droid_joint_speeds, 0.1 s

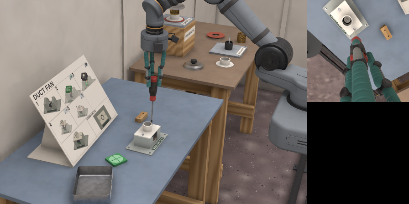R joints 24 -21 40 80 -19 70 -118, 638 -85 1066, 1 0 -100, 99 10 1, 31. Torso joints 874. Base. Camera 2 1384 1792, 35 -82 -45, -91 -40 2

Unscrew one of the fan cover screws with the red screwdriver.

[-0.23, 0.27, -0.05, 0.06, -0.05, 0.01, 2.14, 1.00, 0.000, 0.000, 0.000, 0.00]
